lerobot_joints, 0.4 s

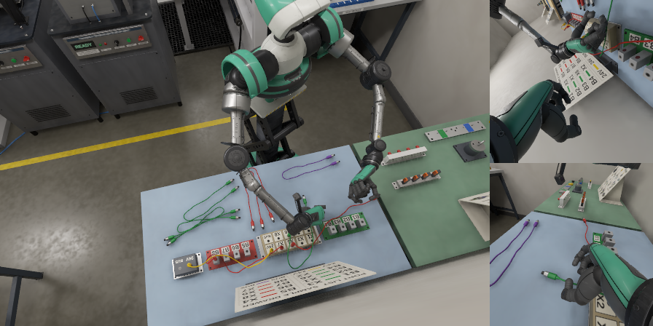R joints 57 43 -73 55 123 -70 -55, 481 -216 902, -42 26 -87, 52 85 0, 17, tips 17 25 106, 17 69 107, 6 43 74, -10 40 66, -21 39 59. L joints 68 22 -85 73 -11 12 -5, 623 -108 1082, 89 -43 -17, 43 90 1, 15, tips 17 -26 106, 18 -67 107, 6 -43 74, -10 -40 66, -21 -39 60. Torso joints 381. Base. Camera 614 -645 2021, -39 27 -88, 62 78 -3
{"right_j1.pos": 56.8, "right_j2.pos": 42.5, "right_j3.pos": -72.8, "right_j4.pos": 55.2, "right_j5.pos": 122.7, "right_j6.pos": -69.7, "right_j7.pos": -54.5, "right_grip.pos": 17, "right_thumb_x.pos": 17.3, "right_thumb_y.pos": 24.7, "right_thumb_z.pos": 106.1, "right_index_x.pos": 17.2, "right_index_y.pos": 69.4, "right_index_z.pos": 107.3, "right_middle_x.pos": 6.3, "right_middle_y.pos": 43.1, "right_middle_z.pos": 73.6, "right_ring_x.pos": -9.8, "right_ring_y.pos": 40.2, "right_ring_z.pos": 65.9, "right_little_x.pos": -20.9, "right_little_y.pos": 39.4, "right_little_z.pos": 59.4, "left_j1.pos": 67.9, "left_j2.pos": 21.8, "left_j3.pos": -84.9, "left_j4.pos": 72.6, "left_j5.pos": -11.3, "left_j6.pos": 11.5, "left_j7.pos": -4.6, "left_grip.pos": 15, "left_thumb_x.pos": 17.5, "left_thumb_y.pos": -25.9, "left_thumb_z.pos": 106.5, "left_index_x.pos": 17.5, "left_index_y.pos": -67.4, "left_index_z.pos": 107.3, "left_middle_x.pos": 6.2, "left_middle_y.pos": -43.4, "left_middle_z.pos": 74.4, "left_ring_x.pos": -9.7, "left_ring_y.pos": -40.3, "left_ring_z.pos": 66.4, "left_little_x.pos": -21.2, "left_little_y.pos": -39.0, "left_little_z.pos": 59.7, "t1.pos": 381.0, "forward.pos": 0.0, "left.pos": 0.0, "turn_left.pos": 0.0}

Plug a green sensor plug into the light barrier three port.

{"right_j1.pos": 56.1, "right_j2.pos": 42.9, "right_j3.pos": -72.6, "right_j4.pos": 56.3, "right_j5.pos": 122.6, "right_j6.pos": -68.8, "right_j7.pos": -54.5, "right_grip.pos": 17, "right_thumb_x.pos": 17.3, "right_thumb_y.pos": 24.5, "right_thumb_z.pos": 106.1, "right_index_x.pos": 17.2, "right_index_y.pos": 69.4, "right_index_z.pos": 107.3, "right_middle_x.pos": 6.4, "right_middle_y.pos": 43.9, "right_middle_z.pos": 72.9, "right_ring_x.pos": -9.9, "right_ring_y.pos": 39.7, "right_ring_z.pos": 65.4, "right_little_x.pos": -21.4, "right_little_y.pos": 39.2, "right_little_z.pos": 58.7, "left_j1.pos": 67.9, "left_j2.pos": 21.8, "left_j3.pos": -84.9, "left_j4.pos": 72.6, "left_j5.pos": -11.3, "left_j6.pos": 11.5, "left_j7.pos": -4.6, "left_grip.pos": 16, "left_thumb_x.pos": 17.5, "left_thumb_y.pos": -25.8, "left_thumb_z.pos": 106.5, "left_index_x.pos": 17.2, "left_index_y.pos": -68.2, "left_index_z.pos": 107.4, "left_middle_x.pos": 6.1, "left_middle_y.pos": -43.4, "left_middle_z.pos": 74.9, "left_ring_x.pos": -9.7, "left_ring_y.pos": -40.4, "left_ring_z.pos": 66.5, "left_little_x.pos": -21.0, "left_little_y.pos": -39.2, "left_little_z.pos": 60.0, "t1.pos": 381.0, "forward.pos": 0.0, "left.pos": 0.0, "turn_left.pos": 0.0}
